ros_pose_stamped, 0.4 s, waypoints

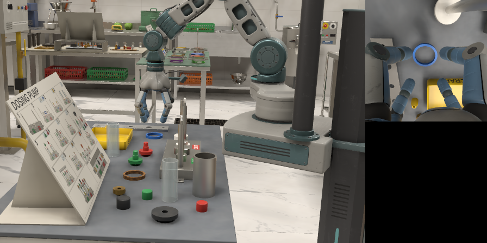R 517 -27 77, 0 0 -100, 28 96 0, 70, tips 0 -45 157, 44 0 157, 0 44 158, -44 0 157. Base. Camera -407 1343 463, 49 -84 -24, -86 -51 3
pose: {position: {x: 0.5173, y: -0.0272, z: 0.0774}, orientation: {x: -0.141, y: -0.990, z: -0.001, w: 0.001}}
gripper: {position: 0.0699}
thumb: {thumb_x: 0.0000, thumb_y: -0.0448, thumb_z: 0.1572}
index: {index_x: 0.0442, index_y: 0.0000, index_z: 0.1573}
middle: {middle_x: 0.0000, middle_y: 0.0442, middle_z: 0.1577}
ring: {ring_x: -0.0442, ring_y: 0.0000, ring_z: 0.1574}
base: {forward: 0.0000, left: 0.0000, turn_left: 0.000}

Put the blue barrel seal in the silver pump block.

pose: {position: {x: 0.5188, y: -0.0279, z: 0.0198}, orientation: {x: -0.137, y: -0.991, z: 0.000, w: 0.000}}
gripper: {position: 0.0705}
middle: {middle_x: 0.0000, middle_y: 0.0449, middle_z: 0.1576}
base: {forward: 0.0001, left: 0.0000, turn_left: 0.000}
